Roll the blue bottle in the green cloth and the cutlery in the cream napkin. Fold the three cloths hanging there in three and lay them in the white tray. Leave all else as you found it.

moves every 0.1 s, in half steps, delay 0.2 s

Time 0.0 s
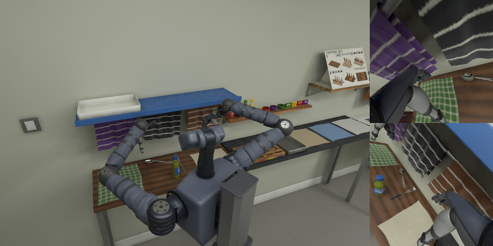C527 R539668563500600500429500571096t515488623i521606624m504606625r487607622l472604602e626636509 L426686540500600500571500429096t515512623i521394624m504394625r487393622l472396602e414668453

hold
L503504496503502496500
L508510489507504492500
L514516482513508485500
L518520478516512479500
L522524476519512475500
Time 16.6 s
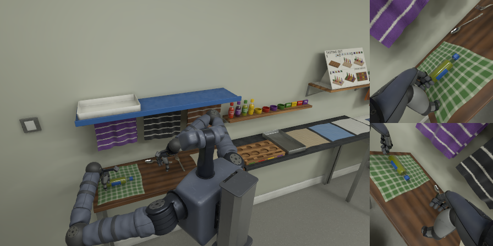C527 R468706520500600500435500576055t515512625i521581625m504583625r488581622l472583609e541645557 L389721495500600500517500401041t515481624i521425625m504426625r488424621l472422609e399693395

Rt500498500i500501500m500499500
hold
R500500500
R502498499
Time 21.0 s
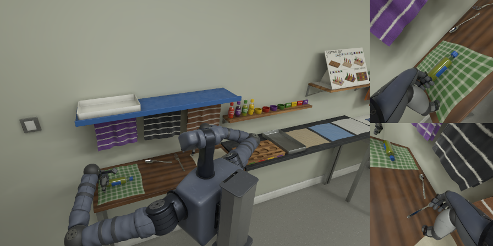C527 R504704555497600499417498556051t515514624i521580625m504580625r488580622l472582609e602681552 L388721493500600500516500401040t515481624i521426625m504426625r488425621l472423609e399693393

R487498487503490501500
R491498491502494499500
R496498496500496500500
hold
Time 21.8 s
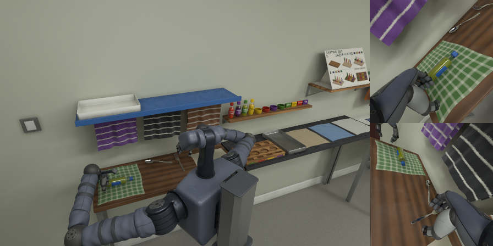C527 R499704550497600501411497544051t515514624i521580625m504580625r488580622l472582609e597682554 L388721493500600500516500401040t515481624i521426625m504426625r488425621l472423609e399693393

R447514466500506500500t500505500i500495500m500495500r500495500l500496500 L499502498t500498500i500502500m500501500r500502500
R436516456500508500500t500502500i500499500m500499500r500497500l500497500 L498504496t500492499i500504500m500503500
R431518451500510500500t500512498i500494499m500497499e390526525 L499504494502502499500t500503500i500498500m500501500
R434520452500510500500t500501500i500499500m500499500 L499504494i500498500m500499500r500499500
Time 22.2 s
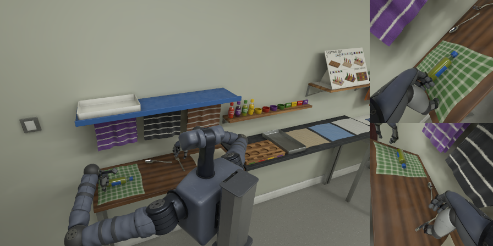C527 R490706544497600501412497548040t515519624i521574625m504575625r488575622l472578609e587686558 L388721493500600500516500401034t515476624i521429625m504427625r488427621l472425609e399693393

R434520452500508500500t500504499i500497500m500498500 L500504496500502500500t500505501m500499500
R432520453500508500500t500494501i500503501m500501501r500501500 L500504496m500499500l500499500
R433522455502508499500l500501500 L500506496500502500500i500499500
R435524454502508499500i500502500l500501500 L499506494
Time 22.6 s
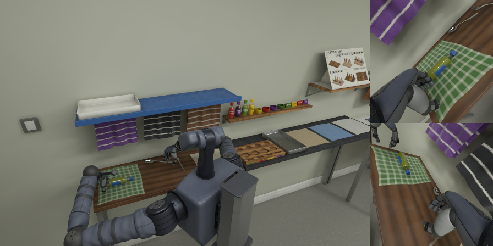C527 R475710534497600501416497554033t515524624i521572625m504573625r488574622l472576609e563692562 L388722492500600500514500401037t515479624i521428625m504427625r488427621l472425609e399694391

R434524452500510500500l500500499 L501506493
R432522453498510501500t500501500i500499500m500499500r500499500l500499500 L502506495t500499500r500501500l500501500
R433522455500510500500 L499508494500502500500i500501500m500501500
R433522455500510500500i500501500r500498500l500498500e419502466 L498508492i500499500m500499500l500502500
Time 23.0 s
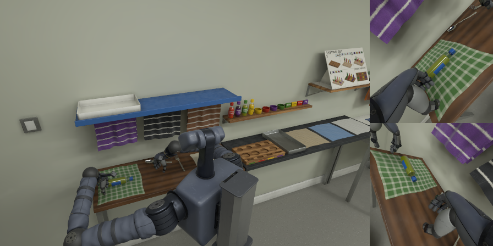C527 R460715524498600502420497559039t515520624i521574625m504574626r488575622l472576609e541696559 L388724490500600500513500401038t515479624i521427625m504427625r488426621l472424609e400694390

R434522452499510498500t500505499i500498499m500498499e426484472 L498508492t500495499i500502500m500501500r500501500
R435524454497512499500t500502500i500498500m500498500r500498500l500498500e428482466 L500510491t500499500m500502500r500501500
R436528456498512501500t500506499i500496500m500498500e430486461 L500514491t500494499i500503500m500502500r500501500l500501500
R437534458500512500500t499500500i500499500r500498500l500499500e438484464 L499516494500502500500t500501500m500502500r500501500l500501500
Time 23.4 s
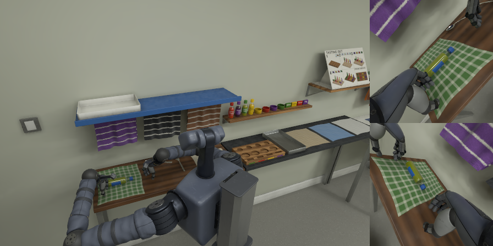C527 R446720514499600501425499566035t515523624i521573625m504572625r488573622l472574609e522696552 L388725489500600500513500401034t515476624i521428625m504427625r488428621l472426609e400694388

R441542462499510498500t500503500i500499500m500499500e445496460 L502526495t500496500i500502500
R449548469497508499500t500498501e458514460 L502532495t500502500i500500501
R468546480e478520473 L501530497i500499500
R484534490501502502500t500498500 L502526499t500503500
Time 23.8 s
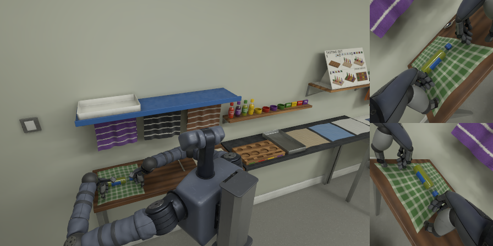C527 R432729505501600500430500572030t515525624i521571625m504571625r488571622l472573609e508694544 L388730487500600500512500401030t515474624i521430625m504430625r488429621l472427609e401696386

R494518496 L503516501
hold
Li500501500
hold
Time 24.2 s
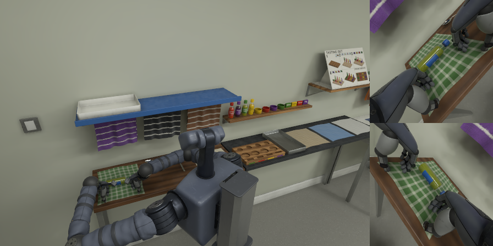C527 R428735503500600500432500573032t515523624i521570625m504570625r488571622l472573609e504697540 L388735487500600500512500401032t515477624i521429625m504430625r488429621l472427609e402697385

hold
R501504502 L499504503
R501506502 L499506507
hold
R500502500 L499504503
hold
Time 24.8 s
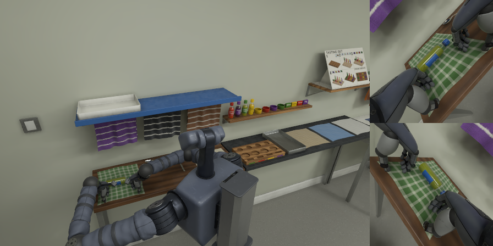C527 R428735503500600500432500573032t515523624i521570625m504570625r488571622l472573609e505697540 L388736488500600500512500401032t515477624i521430625m504430625r488429621l472427609e402698386

R500504500 L500506500i500499500
hold
Lt499499501
R498504501 Lr500503500l500503500
Lt500495500i500502500m500501500r500506500l500506500
L500508500t500500499i500500501m500499500r500499500l501500500
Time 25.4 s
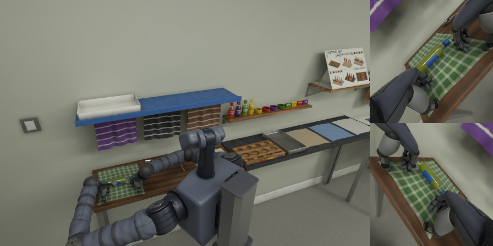C527 R428736503500600500432500573032t515524624i521570625m504570625r488571622l472573609e505697540 L388736488500600500512500401032t515477624i521430625m504430625r488429621l472427609e402698386

Rt499500501 Lr500498500l500498500
Rm499500500 Lt500501500i500499500m500499500
Li500498500r500499500
Rt500502500i500498500m500498500r500498500l500498500 Lt500498500i500501500m500503500r500502500l500502500
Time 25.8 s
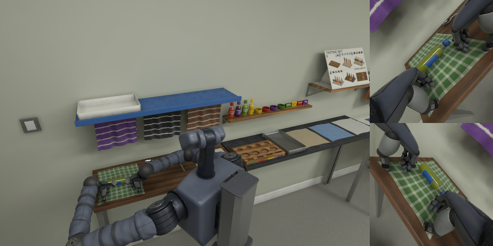C527 R428735503500600500432500573032t515523624i521570625m504570625r488571622l472573609e505697540 L388736488500600500512500401031t515476624i521431625m504429625r488430621l472428609e402698386

R499506503t501506499r500494500l500494500 Lt501492498i500505499m500502499r500506500l500506500
Rt501513497i500494499m501497499l500494500 L499508503t502481496i500511498m500505499
R497506504t502522494i500490498m500495499r500496500l500495500 Lt503472491i499516496m500507498r500505500l500504500
R497504504t503528490i500485496m500492498r500498500 L499508503t502476491i499514496m500507498r500503500l500503500
R498504501t502522491i499487496m500492498r500498500l500498500 Lt501485493i499512496m500507498r500504500l500504500
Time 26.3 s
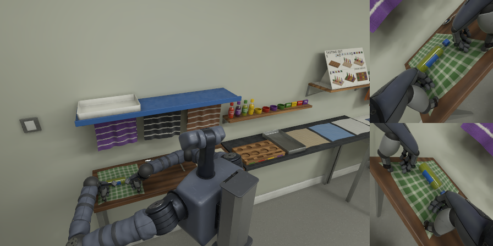C527 R428736503500600500432500573025t515528624i521568625m504568625r488566622l472568609e505698540 L388736488500600501512501401021t516469623i521435625m504432624r488434621l472432609e402698386

R498504501t501511496r500496500l500497500 L500506500t500494498i500508498m500504500r500505500l500505500
R498502501t498483507i500504503m500501502r500498500 L498506501t498516507i501496503m500500503r500501500l500501500
R497502504t499487506i500504502m500503502r500497500l500497500 L499506503t499509505i501498501m500497502r500502500l501502500
Rt500499501i500499500m500499501r500497500l501496500 Lt499511505i500496502m500499502
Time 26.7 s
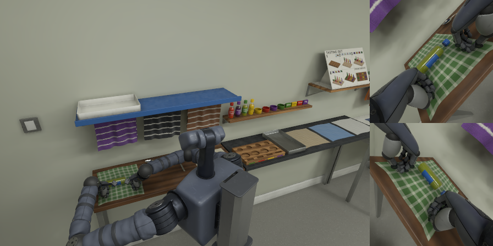C527 R428736504500600500432500573000t516550617i520558623m504560623r488563622l472565609e505698540 L388736489500600501512501401000t516452617i520444623m504441622r488439622l472437609e402698387

R497504504t500498502i501499501m500497501r500496500l501496500 L499508503t500498500i500499501m500499501r500504500l500504500
R497504504i501500502 L499508503t502487495i500505498m500503499
R497506504t499497502i500500501m500497501r500495500l500496500 L499510503t503476489i499512496m500506498r500503500l500503500
Rt500501501i500498501m500496501r500495500l500496500 L499510503t503478490i499511496
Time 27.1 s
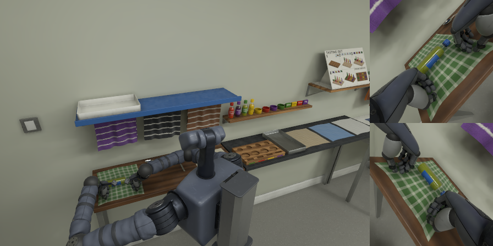C527 R427736504499600500432499573001t516542622i521558624m504559624r488559622l473560609e505698540 L388736489500600501512501401005t515461623i521443624m504441624r488441622l473439609e401698387

R499508503i500497501m500496501r500495500l500496500 L499508503t503483492
Rt500502500m500496500r500495500l500495500 Lt504483492i500511496m500503499r500502500l500502500
R498502501t500504500i500495500m500495500r500495500l500495500 L498502501500500500500t501507505i501500502m500501503r500505500l500505500
Ri500494499m500495500r500495500l500495500 Lt501506504m500501502r500505500
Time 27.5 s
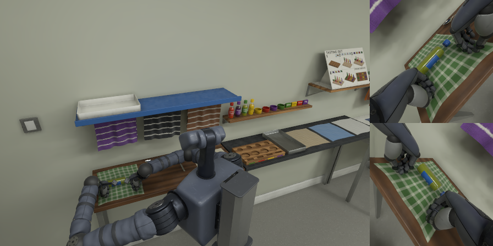C527 R427736504499600500432499573000t515540624i521556625m504555625r488554622l473556609e505697540 L388736490500600501512501401000t514452620i520446624m504445623r488444622l473442609e401698388

R500502500500500500500t500504500i500494499m500495500l500496500 Lt501504503i500502501m500502501r500505500l500505500
Rt500505500m500496500 Lt501498501i500504501m500504501r500505500l500505500
R500504500t500507498i499495498m500498499 Lt501497500i500504500m500504500
Rt502519492i498488495m500495497 L500506500t501496500i500506499m500505500
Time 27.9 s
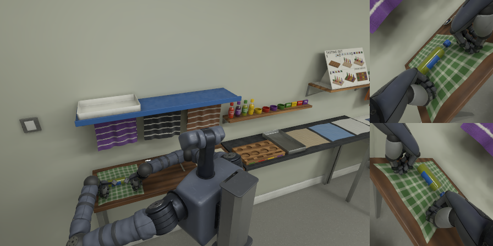C527 R427735504499600500432499573000t515542625i521552626m504550626r488548622l472551609e505697540 L387736490500600501512501401000t514457624i521446625m504446625r488449622l472447609e401698388

R500504500t504532486i498481492m501490495 Lt501494498i499504498m500502499
Rt505535484i498480491m501490495 Lt502483493i499511496m500505498
R500504500t505535484 Lt504471487i498517493m501508496
R500506500 L501506497t505467484i498518492m501509495
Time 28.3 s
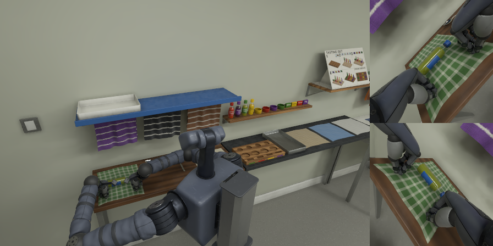C527 R427735504499600500432499573000t514543625i520549625m504548625r488547622l472549609e505697540 L387735490500600501512501401000t514457625i521448626m504450626r488453622l472451609e401698388

R501506497 L500506496
R501508493 L501506493t506470485
R502508490 L504508489
R504506489 L505508488
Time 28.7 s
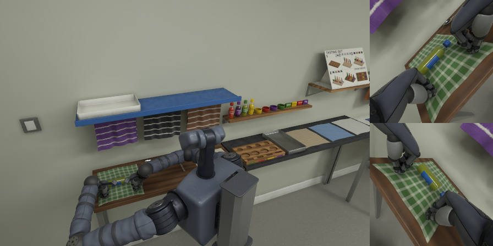C527 R427735504499600500432499573000t515544625i522550625m507547626r488547622l472549609e505697540 L388736490500600501512501401000t513453624i521449626m504450625r488453622l472451609e401698388

R505506487 L505508487
R505506484 L504508485
R505506484 L505508484
R506506486 L507508483
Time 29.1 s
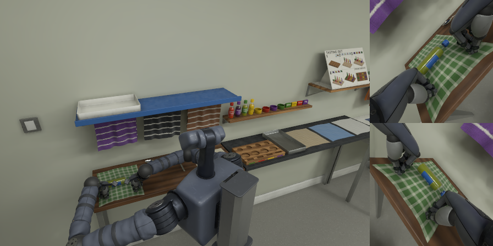C527 R428735502499600501432499573000t515544625i522550626m507547625r488547622l472549609e504698539 L388736488500600501512501401000t513453624i521449626m504450625r488453622l472451609e402698385

R506506486 L506508481
R507506483 L506508481
R506506481 L506508481
R506506481 L506508481
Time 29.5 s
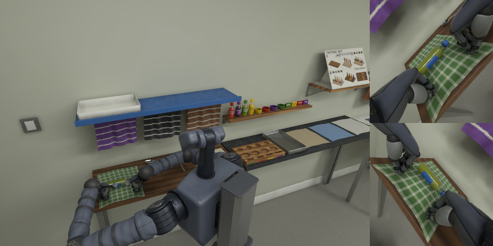C527 R429735499499600501432499573000t515544625i522550626m507547625r488547622l472549609e503698538 L390736485499600501512501401000t513453624i521449626m504450625r488453622l472451609e402697382

R505506484 L506508481
R505506484 L505508482
R506506486 L505508484
R506506486 L505508484
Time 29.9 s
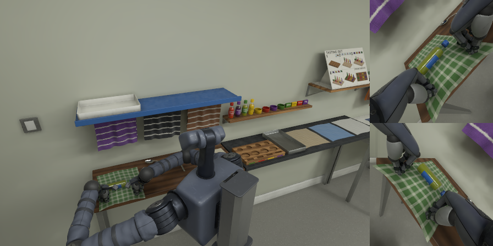C527 R430735496499600501432499573000t515545625i522550626m507547625r488547622l472549609e502699537 L391736481500600501512501401000t513453624i521449626m504450625r488453622l472451609e403696378

R505506487 L504508485
R504506489 L505508487
R502506490 L504508489
R503506492 L503506492
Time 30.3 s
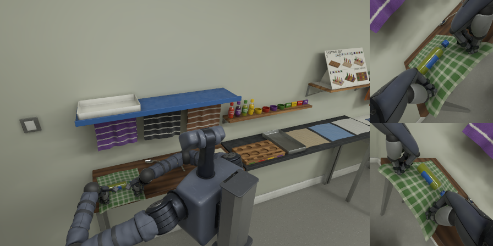C527 R431735493499600500432499573000t515545625i522550626m507547625r488547622l472549609e501700535 L392736478499600501512501401000t513453624i521449626m504450625r488453622l472451609e404695375

R502504495 L501508493
R503506496
R501506497
hold
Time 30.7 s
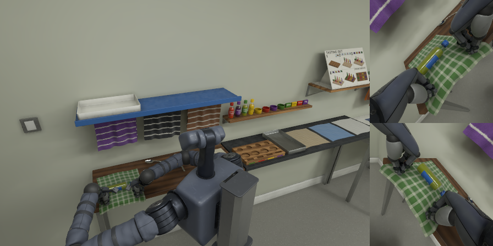C527 R432735492499600500432499573000t515544625i522550626m507547625r488547622l472549609e501700535 L393736477500600501512501401000t513453624i521449626m504450625r488453622l472451609e404695374

hold
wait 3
R500502500e499492503 L501504497
R500498500e498484505 L501500497
R500492500e496478506 L501494497
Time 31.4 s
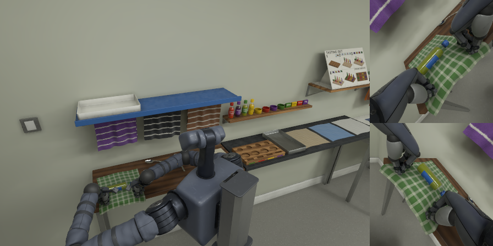C527 R432735492499600500432499573000t515544625i522550626m507547625r488547622l472549609e501700535 L393736477500600501512501401000t513453624i521449626m504450625r488453622l472451609e404695374

R500486500e496476506 L501488497
R500482500e496476506 L500482500
R500484500e496474504 L501482502
R500488500e496474504 L501488502
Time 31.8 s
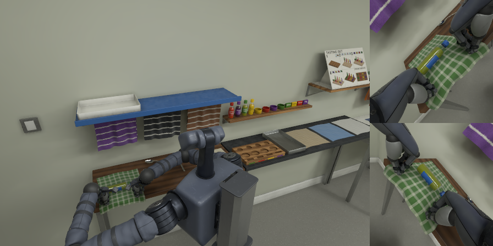C527 R432734491499600500432499573000t515544625i522550626m507547626r488547622l472549609e500696536 L393735476500600501512501401000t513453624i521449626m504450625r488453622l472451609e404694373

R500492500t500499500i499500500m497503500r500504500l500504500e497480504 L500494500t502500500i499503499m500501500r500498500l500499500
Re499490503 L500496500t502501500i500502499r500496500l500496500
Rt500499499 Lt501502500i500501500m500499500
Rt500500499i500499499 Lt501500499
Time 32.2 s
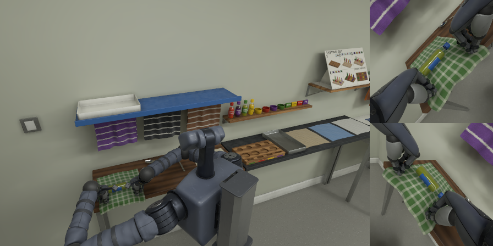C527 R432731491499600500432499573000t515544625i522551626m506548626r488548622l472549609e499691537 L393732477500600501512501401000t513454624i521449626m504450625r488453622l472451609e404693374

Rt500502499i500498499
Rt501504499i499497499 Lt501498499i500503499m500501500
Rt501505498i499497499m500499499 Lt501497499
Rt501504499
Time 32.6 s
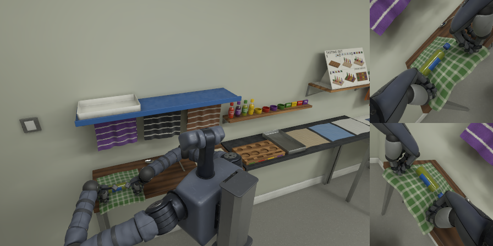C527 R432731491499600500432499573000t514542625i522552626m504550626r488551622l472553609e499690537 L393731477500600501512501401000t514457624i522448626m504449625r488449622l472447609e404693374

R499500503 L499500503m500501499
R497500508t501504499 L497500508
R495500513 L495502513
R492502520 L494502519
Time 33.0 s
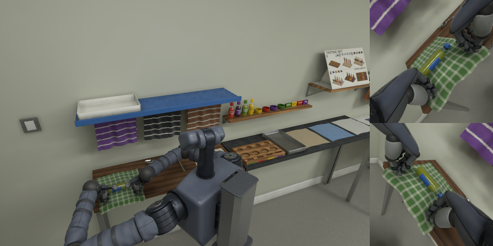C527 R432731492500600500432499573000t514542625i521552626m504550625r488551622l472553609e499690537 L392731477500600501512501401000t514457624i522448626m504450625r488449622l472447609e404694374

R491504522i500497499 L493502521
R491504522 L493504521
R493506521 L492506520
R492506520 L493506521
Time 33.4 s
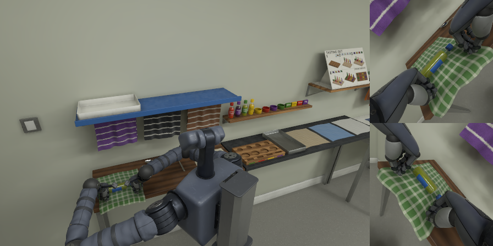C527 R430732496500600500432499573000t514543625i521552626m504550625r488551622l472553609e501690538 L391732481500600501512501401000t514457624i522448626m504450625r488449622l472447609e403695378

R492508520 L493508521
R494510519t501503498i500498499 L494510519
R495512516 L492510515
R496508511i500497499 L495506512
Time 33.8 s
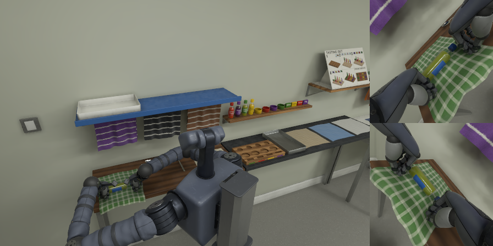C527 R428733500499600500432499573000t514543625i521552626m504550625r488551622l472553609e502691540 L389734486500600501512500401000t514457624i522448626m504450625r488449622l472447609e402697383

R498504505t501505499 L498504505
hold
L501500502t500497499
hold
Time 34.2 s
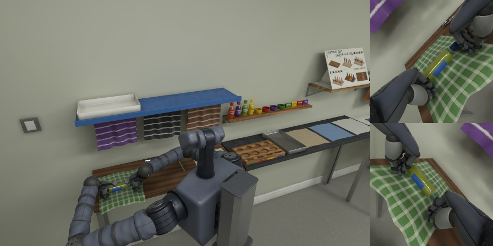C527 R427735503500600500432499573000t514542624i522552626m504550625r488551622l472553609e503691541 L388735488500600501512501401000t514457624i522448626m504450625r488449622l472447609e402698386

Rt500504499
Rt500502499i499498499m501500500l500501500 Lt501498499i500501499r500499500l500499500
Rt500496500i500504501m500506501r499506500l499506501 Lt500505500i500495501m500494501r500494500l499494501
Rt500487500i501514502m500513502r500510500l500510500 Lt500514500i501488501m500488500r500490500l500490500
Rt500483500i501515501m500515500r500515500l501513500 Lt500518500i500489499m500485500r500486500l500488500
